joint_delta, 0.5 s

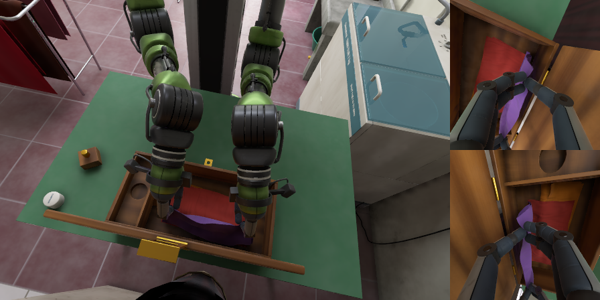R joints -29 43 66 -27 -61 -149, 750 83 131, 26 0 -97, -97 0 -26, 0, tips 0 -7 145, 12 6 145, -12 6 145. L joints 0 31 88 -13 -66 -166, 750 254 132, 25 6 -97, 94 25 25, 0, tips 0 7 144, 12 -6 145, -12 -6 145. Torso joints 556. Base. Camera 860 191 651, -48 -2 -88, -19 98 8

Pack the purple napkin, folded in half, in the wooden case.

R508522446588406460500t500501499i500499500m500498499 L514512466544378480500t500498499i500502499m500501500 B500500500
